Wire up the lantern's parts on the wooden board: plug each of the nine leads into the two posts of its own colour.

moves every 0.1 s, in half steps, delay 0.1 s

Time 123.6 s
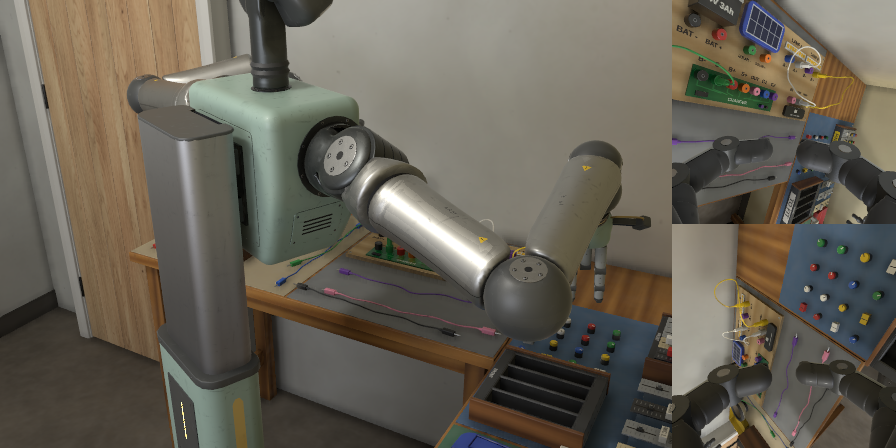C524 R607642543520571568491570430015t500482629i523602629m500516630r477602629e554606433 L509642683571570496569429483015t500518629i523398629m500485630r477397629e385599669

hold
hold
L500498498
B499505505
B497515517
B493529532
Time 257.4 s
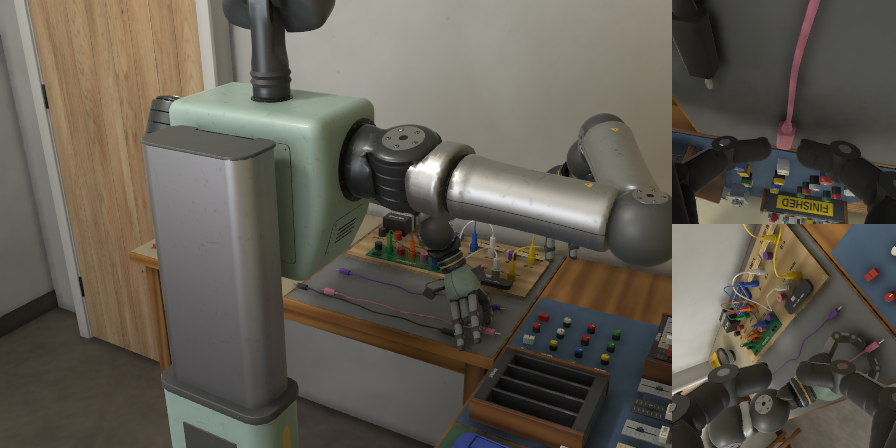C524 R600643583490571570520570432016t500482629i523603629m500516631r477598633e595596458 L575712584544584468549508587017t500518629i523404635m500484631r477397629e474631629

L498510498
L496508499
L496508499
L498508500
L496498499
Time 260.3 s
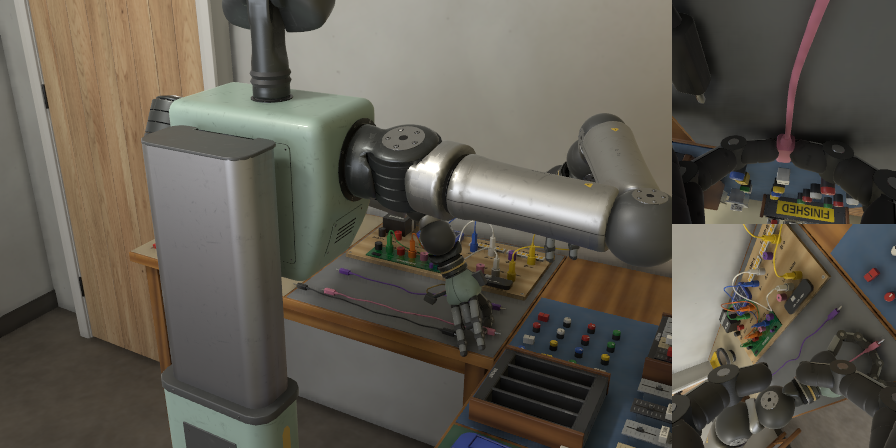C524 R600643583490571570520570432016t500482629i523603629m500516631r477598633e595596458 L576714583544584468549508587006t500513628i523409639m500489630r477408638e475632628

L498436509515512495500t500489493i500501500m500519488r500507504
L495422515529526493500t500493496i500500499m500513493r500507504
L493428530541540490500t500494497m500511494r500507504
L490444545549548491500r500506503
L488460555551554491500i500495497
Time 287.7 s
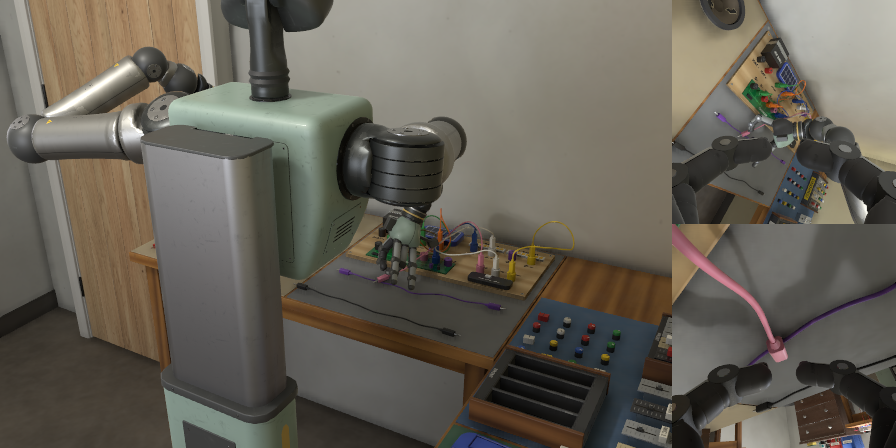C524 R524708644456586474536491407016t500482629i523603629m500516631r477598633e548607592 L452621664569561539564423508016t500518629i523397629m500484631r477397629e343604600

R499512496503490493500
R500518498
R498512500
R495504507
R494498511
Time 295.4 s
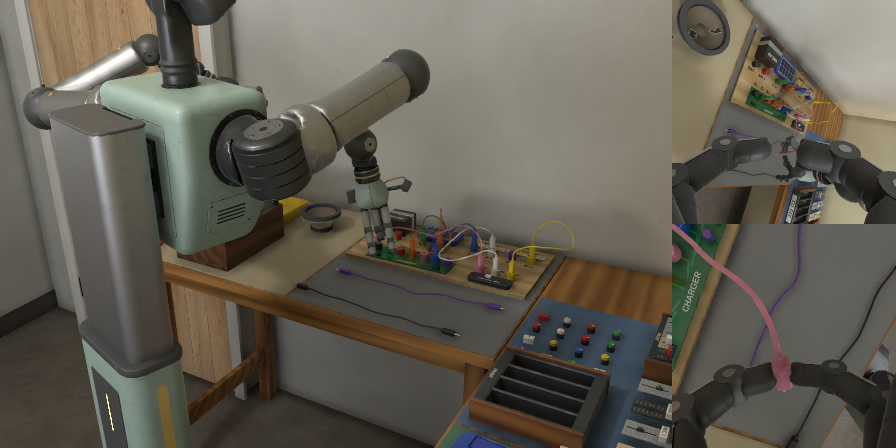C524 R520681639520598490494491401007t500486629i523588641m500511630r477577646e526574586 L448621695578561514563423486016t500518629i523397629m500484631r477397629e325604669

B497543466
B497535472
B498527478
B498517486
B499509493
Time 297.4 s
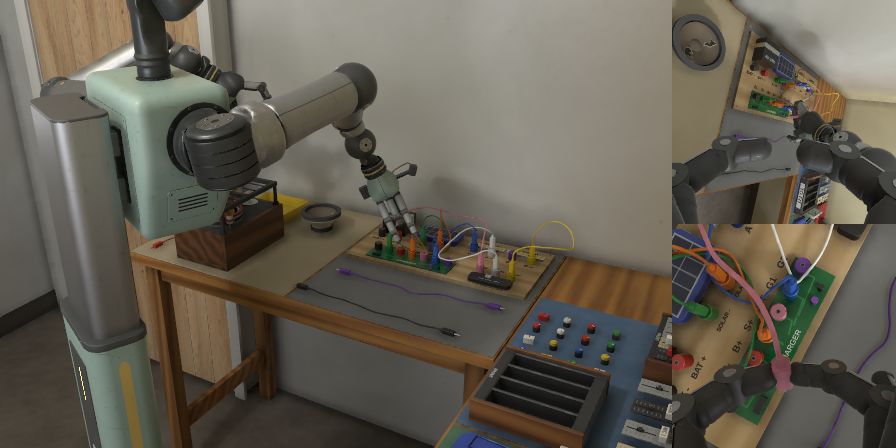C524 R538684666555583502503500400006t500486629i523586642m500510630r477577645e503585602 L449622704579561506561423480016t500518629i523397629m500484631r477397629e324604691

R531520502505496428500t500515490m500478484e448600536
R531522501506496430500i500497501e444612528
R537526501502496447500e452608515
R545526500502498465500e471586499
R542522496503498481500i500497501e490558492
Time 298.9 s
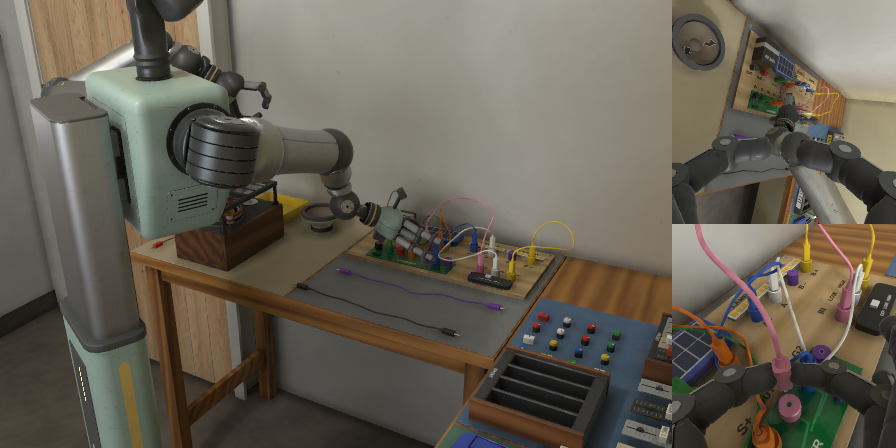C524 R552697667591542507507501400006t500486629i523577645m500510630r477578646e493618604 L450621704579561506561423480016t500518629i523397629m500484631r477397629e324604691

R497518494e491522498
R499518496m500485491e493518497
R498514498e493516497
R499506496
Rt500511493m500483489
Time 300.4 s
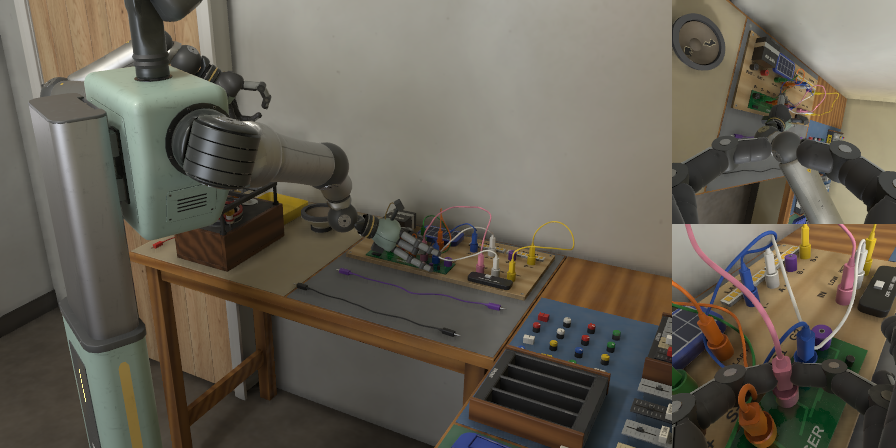C524 R552702667591541507507502400006t500487629i523577645m500511630r477578646e491624604 L449621704579561506561423480016t500518629i523397629m500484631r477397629e324604692

R501500496t500511493i500510495m500482488r500511494e509506492
R503500495t500501498i500516491m500497497r500518489e505504495
R506498497t500497500i500519488m500504500r500515491e505504495
Ri500516489r500513491
Rt500497501i500511492m500504501r500510492
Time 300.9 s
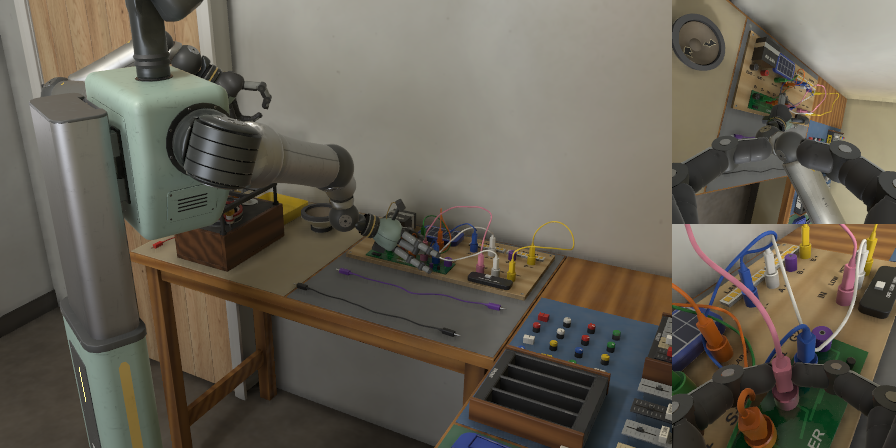C524 R552702667591541507507501400011t500485628i523597634m500513630r477595635e494624602 L450621704579561506561423480016t500518629i523397629m500484631r477397629e324604691

Rm500502501
hold
Rt500500501m500499500
Rt500501500m500499500r500501499
R501496496
hold
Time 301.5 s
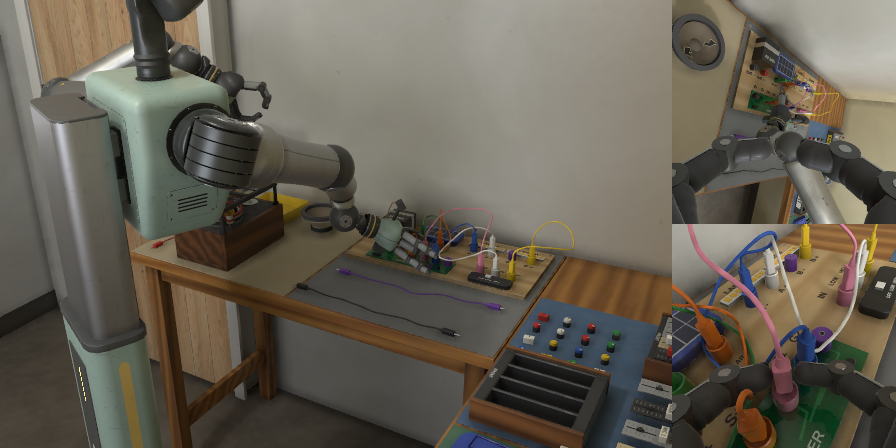C524 R552702667591541507507501400013t500483629i523603629m500514631r477602629e494624602 L450621704579561506561423480016t500518629i523397629m500484631r477397629e324604691

hold
hold
R499500496m500497500
Rm500495500
R497502496m500495500e501508496
R497506496m500495500e503510493
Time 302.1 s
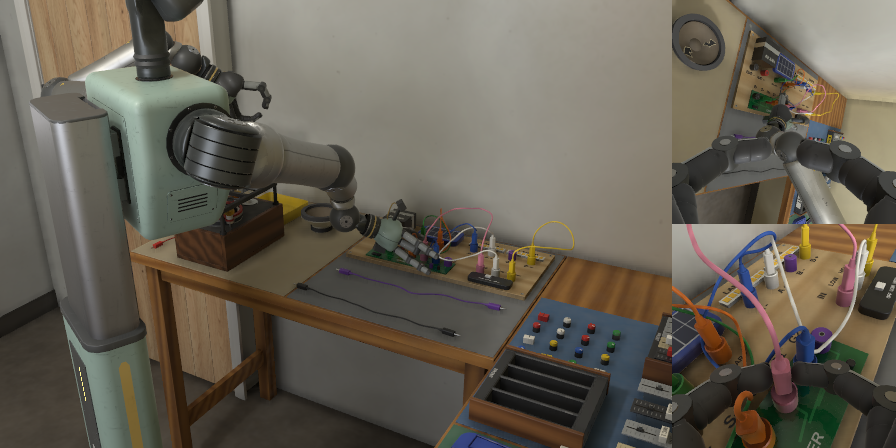C524 R553702667591541507507501400010t500484629i523603629m500511631r477602629e494624601 L450621704579561506561423480016t500518629i523397629m500484631r477397629e324604691

R497514494t500508496i500498501m500489493r500498502e497516494
R497520494t500516491i500496504m500478484r500496504e493518495
R495522495t500521485i500494505m500471475r500494505e491520496
R493524493t500520487i500494505m500472477r500494505e491518496
R493524493i500494505r500494505e491516498
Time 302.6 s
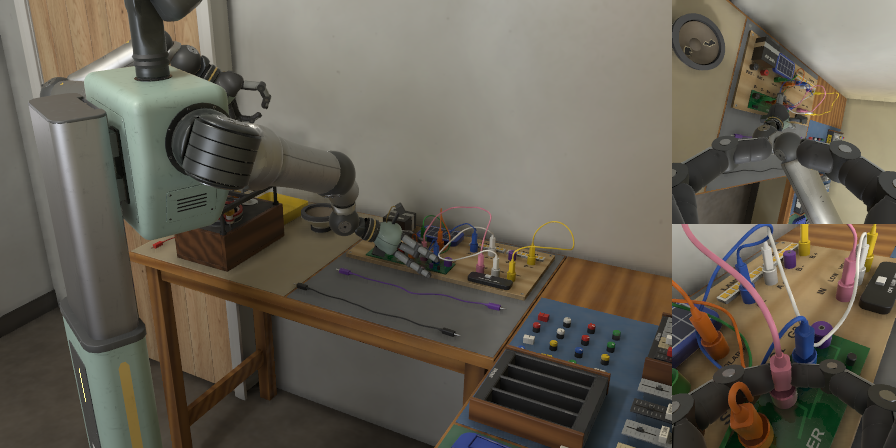C524 R553704667591540507507502400005t500486628i523597634m500509629r477597634e494627600 L449621704579561506561423480016t500518629i523397629m500484631r477397629e324604691

Ri500494505r500494505e492512499
Ri500493505r500493505
hold
hold
Ri500497502r500496503
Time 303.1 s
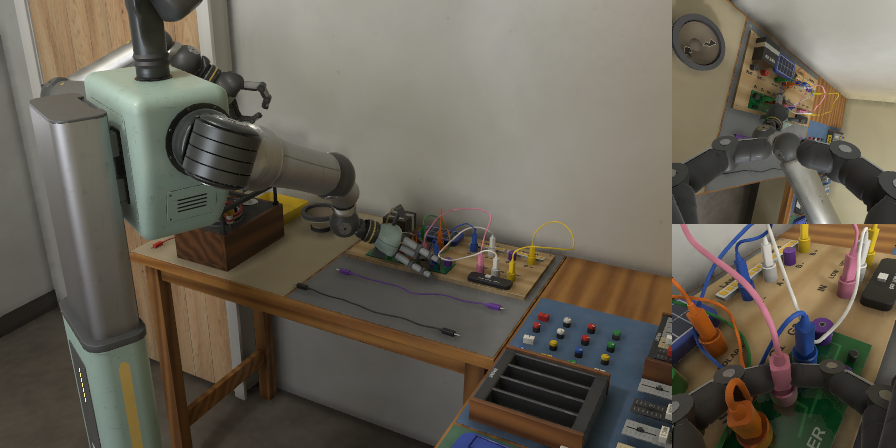C524 R553705667591540507507502400005t500486628i523589640m500509629r477589640e494628600 L449621704579561506561423480016t500518629i523397629m500484631r477397629e324604692

R493512495t500518488i500498501m500473479r500497502
R497504494t500512493i500504497m500483488r500503498
R501498496t500501499i500509494m500498498r500506495e509502492
R501498496t500496501i500511492m500506501r500515488
R497494494t500496501i500510492m500507501r500514489
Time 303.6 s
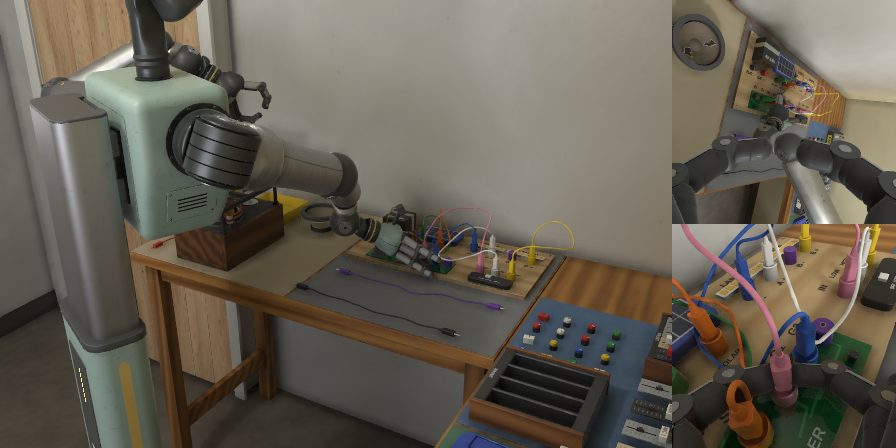C524 R553705667591541507507501400008t500485628i523595636m500511630r477590639e496628599 L450621704579561506561423480016t500518629i523397629m500484631r477397629e324604691

R487482494501500504500t500496501i500507494m500507501
R477462496503500514500t500497501i500505496m500503501r500507494e536480485
R467438498504498532500r500506495
R467424498504498546500t500500501m500499500r500503498
R471422495504498546500t500502499r500504496
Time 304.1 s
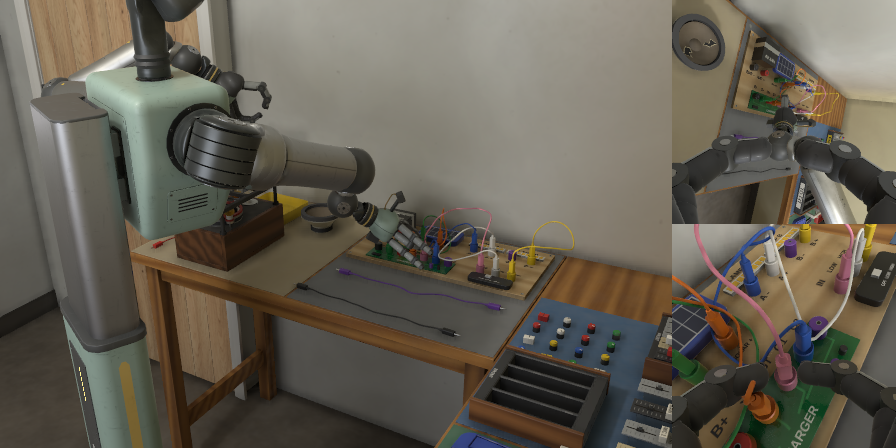C524 R546694667580560509507505400019t500480630i523602630m500517631r477600631e507621593 L450621704579561506561423480016t500518629i523397629m500484631r477397629e324604691

R476428490506498544500e545438480
R483432473504500546500t500502499e555398476
R492434445503502548500e568388449
R503442418501504551500e574404417
R511452403501504549500e569422398 Le498494500
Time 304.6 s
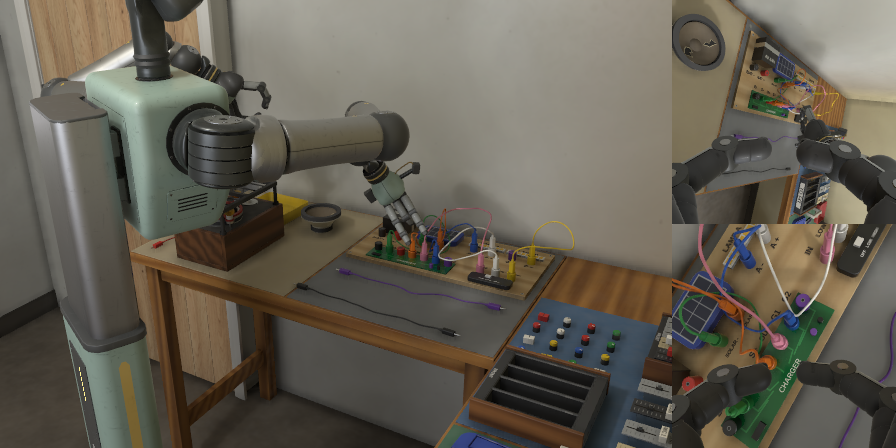C524 R542676657548587512503512401016t500482629i523602630m500516631r477602629e524597579 L449622704579561506561423480016t500518629i523397629m500484631r477397629e324605691

R514458396500504543500e556428394 Le500492500
R513460394501504536500e542426395
R513460392503506528500e531424391
R512460388504506520500e518420387
R510458388508506513500e508426377
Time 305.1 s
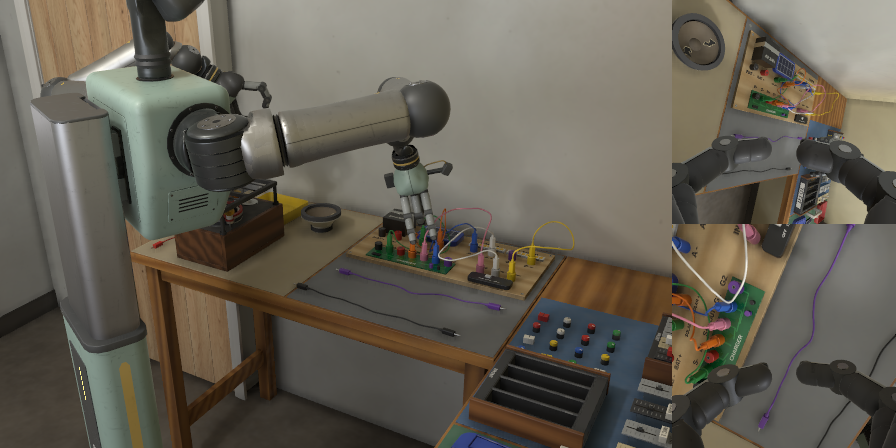C524 R545665628522597513495515401016t500482629i523602630m500516631r477602629e535576548 L450621704579561506561423480016t500518629i523397629m500484631r477397629e324604691

R510460386512506508500e503458361
R512462386517506503500e496490346
R510464386524506500500e483518330
R509462391528504497500e466534323
R509462395532502496500
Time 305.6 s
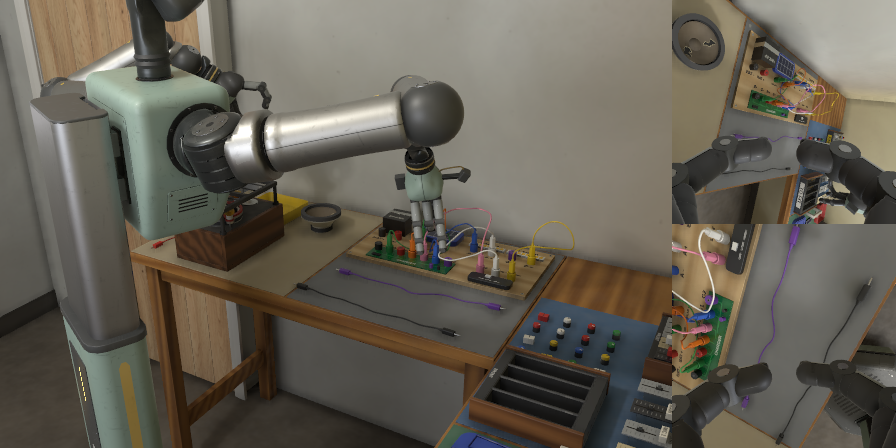C524 R547654599521593530490533406016t500482629i523602630m500516631r477602629e531575504 L450621704579561506561423480016t500518629i523397629m500484631r477397629e324604691

R510464399534502498500
R509468403537502501500
R507468407539500501500
R507470413535500502500
R507474426531500502500
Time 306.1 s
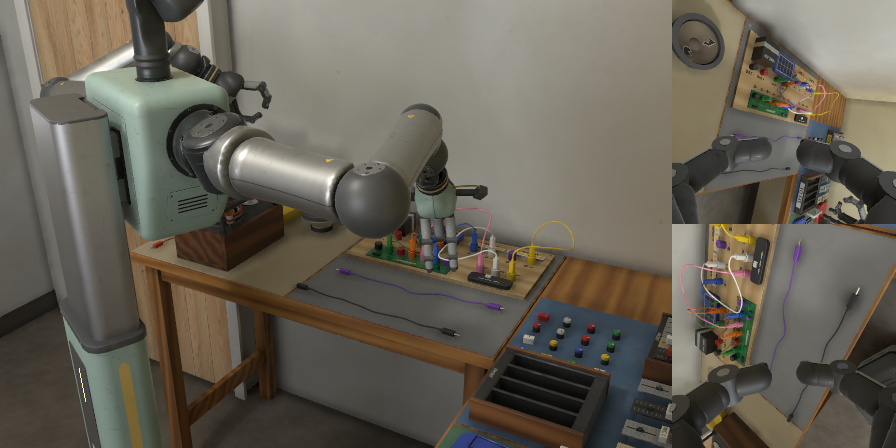C524 R550645574522577559490562423016t500482629i523602630m500516631r477602629e504592463 L450621703579561506561423480016t500518629i523397629m500484631r477397629e324604691

R505482448521498502500
R502490469513498502500
hold
hold
hold
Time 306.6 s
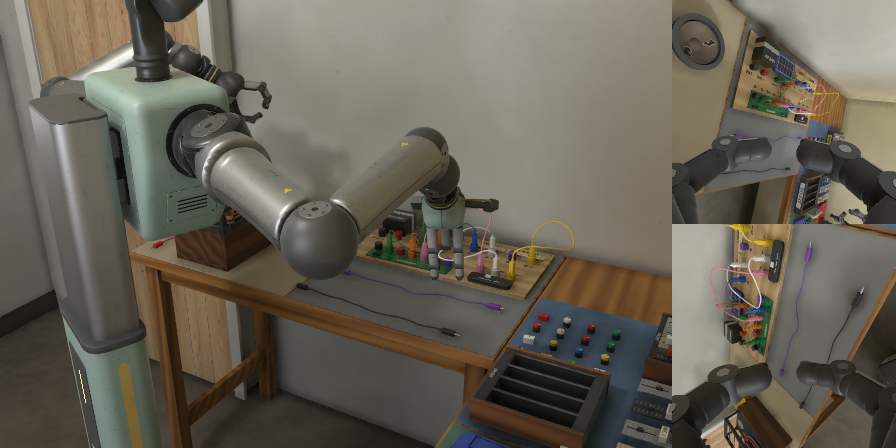C524 R551642567521570568490571430016t500482629i523602630m500516631r477602629e493597457 L450621704579561506561423480016t500518629i523397629m500484631r477397629e324604692

hold
R497498496
hold
B496505507
B489516520
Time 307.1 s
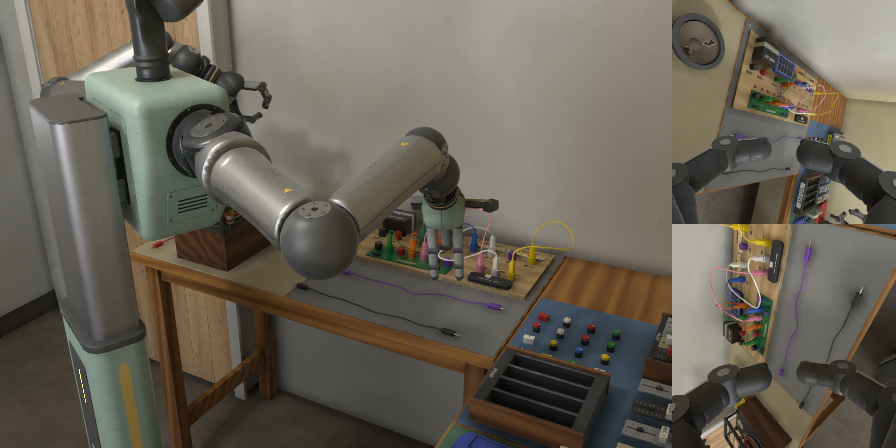C524 R551643567520571568490570430016t500482629i523602630m500516631r477602629e493597457 L449621704579561507561423480016t500518629i523397629m500484631r477397629e322604691

B480529535
B473539545
B469544551
B469543552
B473537545
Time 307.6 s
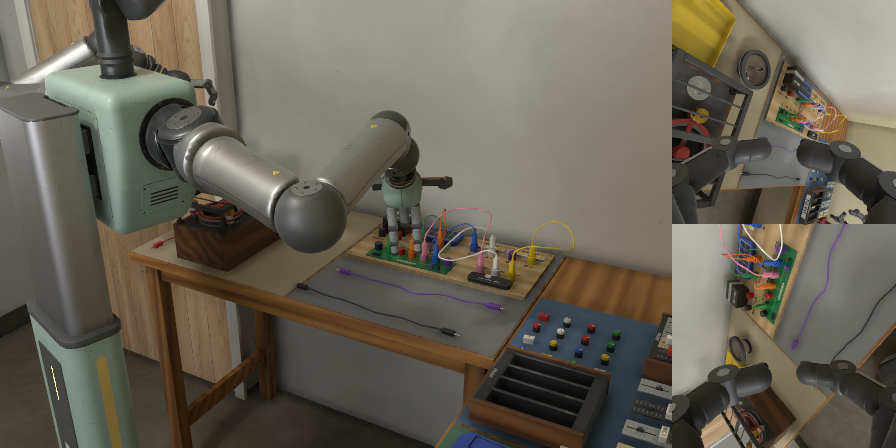C524 R524642600509571570502570429016t500482629i523602630m500516631r477602629e487597481 L401622718577561520563423491016t500518629i523397629m500484631r477397629e280605683

B481527533
B491513517
hold
hold
hold
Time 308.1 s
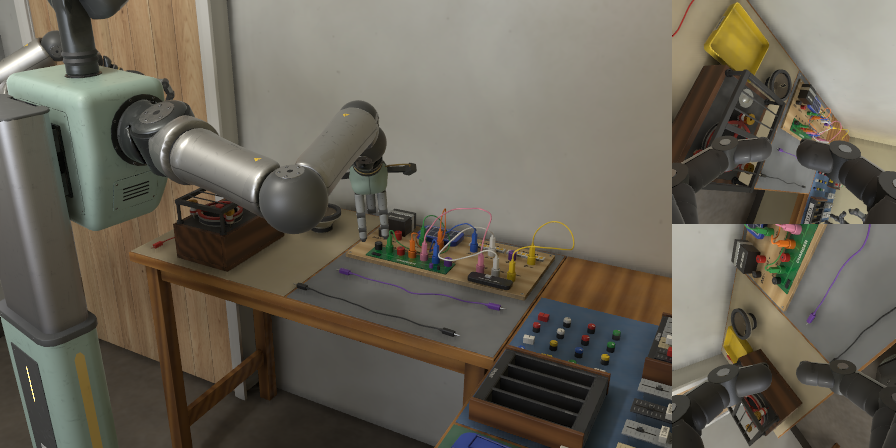C524 R516643610504571571506570429016t500482629i523602630m500516631r477602629e484597490 L385621720575561525564423495016t500518629i523397629m500484631r477397629e266604680

hold
hold
hold
hold
hold
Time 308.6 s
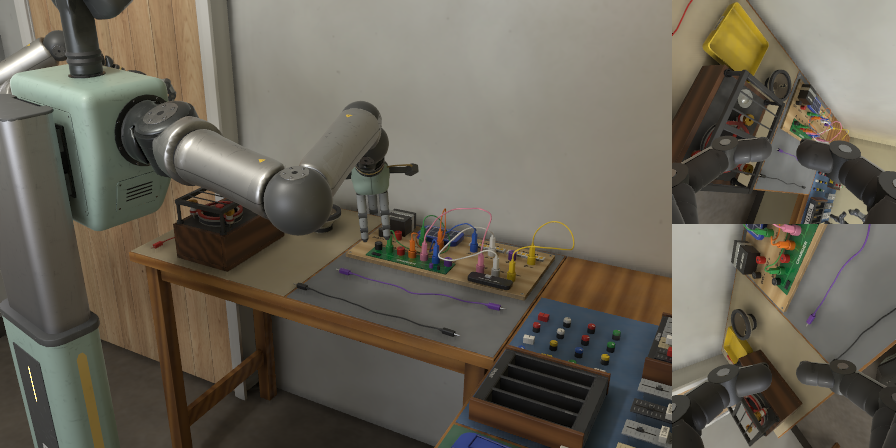C524 R515642611505571571506570429016t500482629i523602630m500516631r477602629e485597490 L384621721575561525564423495016t500518629i523397629m500484631r477397629e265604679

hold
L499500496
L493514495499502504500
L490532492498504511500
L487558486496508523500
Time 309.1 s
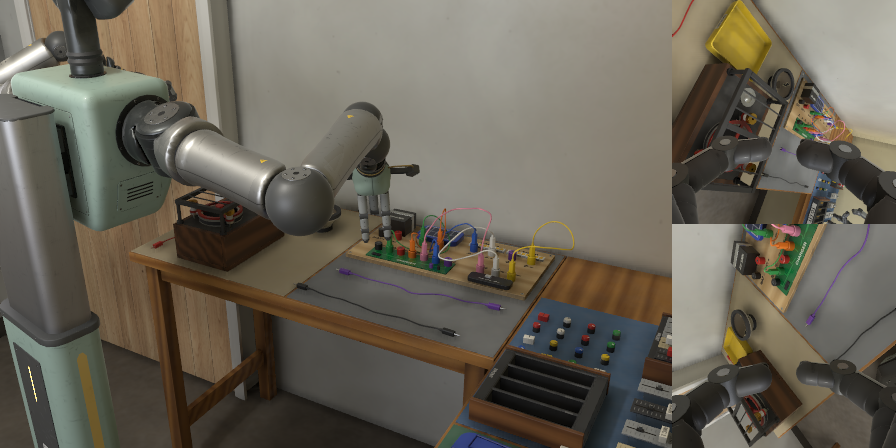C524 R515642610504571571506570429016t500482629i523602630m500516631r477602629e485597490 L384625720573564523567426495016t500518629i523397629m500484631r477397629e266604679

L484580481494514534500
L484588479491518540500
L484588481488520543500
L484588481486522545500
L484586479484524546500
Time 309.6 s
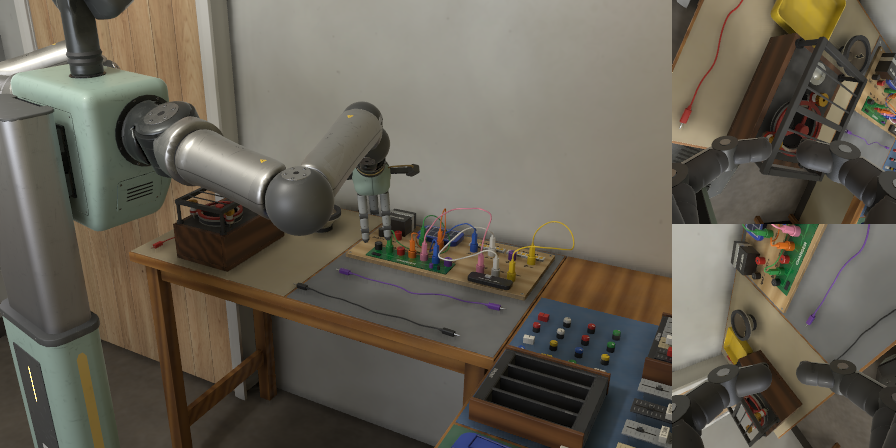C524 R515642611504571571506570429016t500482629i523602630m500516631r477602629e485597490 L379649714547588505588454487016t500518629i523397629m500484631r477397629e275594693

L486586478482526546500
L486586480482526544500
L486588480479526542500e600476569
L488588480477526541500e611474565
L486588480475526539500e620478557
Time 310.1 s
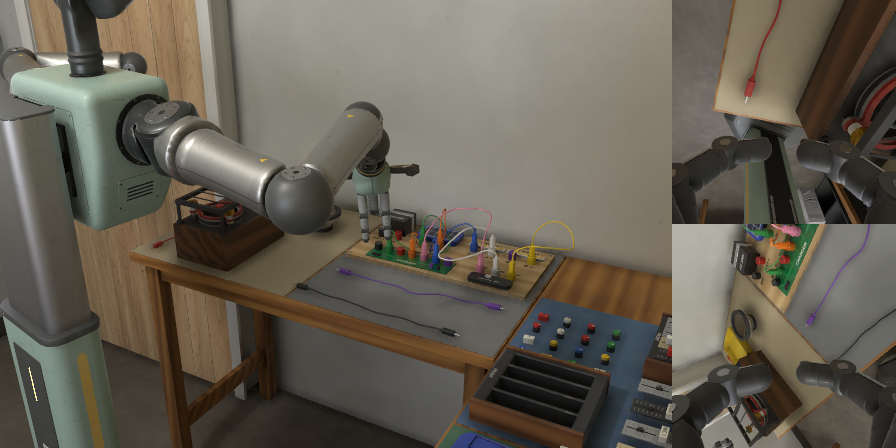C524 R515642611504571571506570429016t500482629i523602630m500516631r477602629e485597490 L375673709506598480594488469016t500518629i523397629m500484631r477397629e300587712

L484592481474526537500
L485592482474524535500
L486594480475520531500
L489592484478516524500
L492582489483512517500
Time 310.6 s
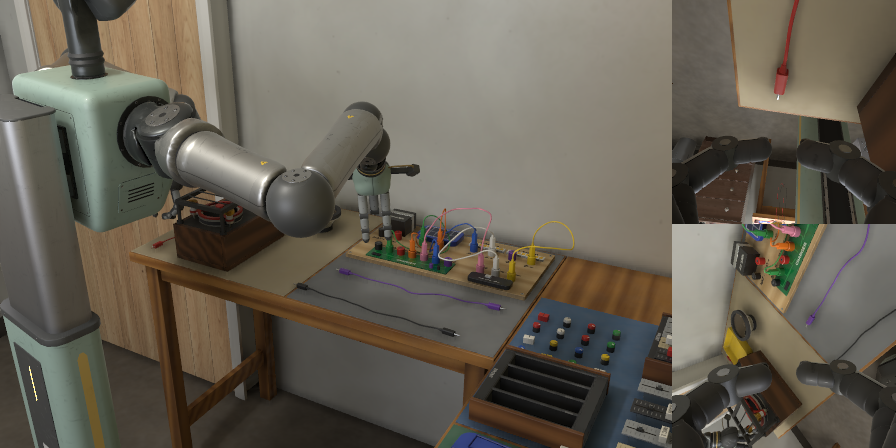C524 R515642611504571571506570429016t500482629i523602630m500516631r477602629e485598490 L370699704470587460586507450016t500518629i523397629m500484631r477397629e333593721

L495560495492508510500
L496538499
L498518498
hold
hold
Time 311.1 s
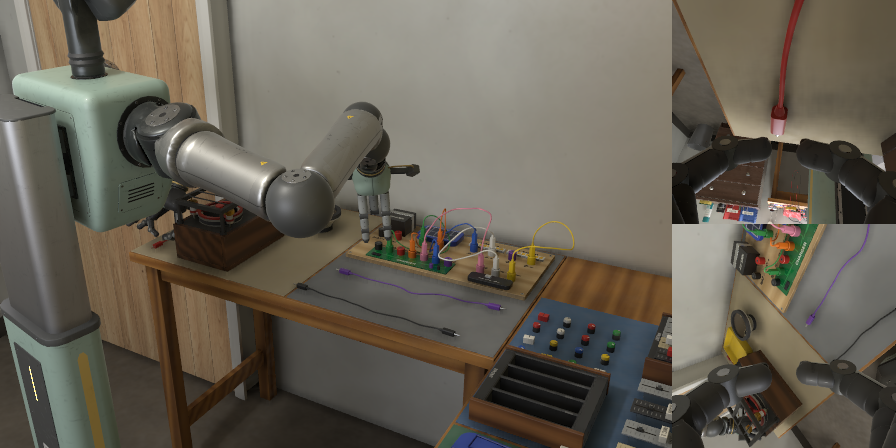C524 R515642610504571571506570429016t500482629i523602630m500516631r477602629e484598490 L369709703465583458584509447016t500518629i523397629m500484631r477397629e341599721

hold
hold
L498498500
L496500503
L496500503
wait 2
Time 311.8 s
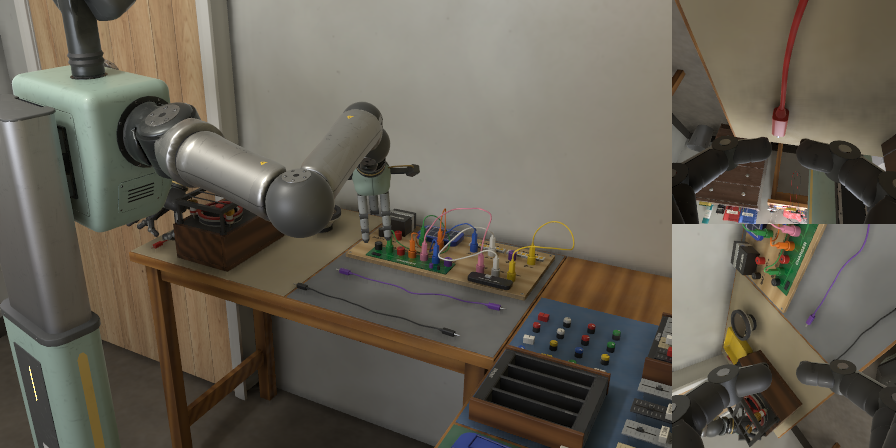C524 R515642610504571571506570429016t500482629i523602630m500516631r477602629e484598490 L369709703465584458584509447016t500518629i523397629m500484631r477397629e341599721

L496500499
L494504499500502498500
L491508498500504498500
L489508498500504500500
L491508498500504500500
L494508499502504500500
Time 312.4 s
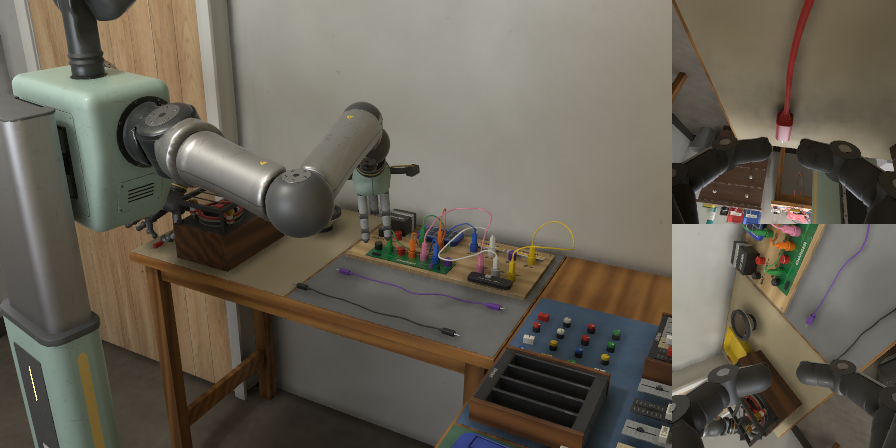C524 R515642610504571571506570429016t500482629i523602630m500516631r477602629e484598490 L368710703464584458583508445016t500518629i523397629m500484631r477397629e340600721

L496508499
L496510499
L498512498
L498510500
L498510500
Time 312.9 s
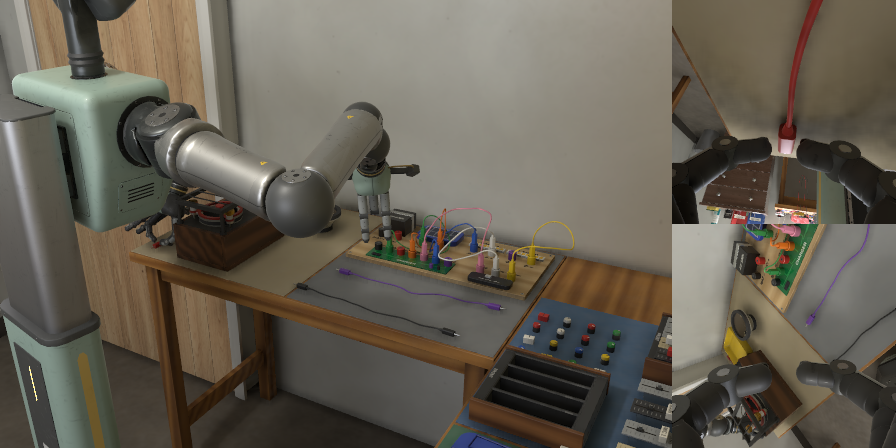C524 R515642610504571571506570429016t500482629i523602630m500516631r477602629e484598490 L367713703464584460582508444016t500518629i523397629m500484631r477397629e341602721

L498510498
L498498500
Lt500501501
hold
L498500498
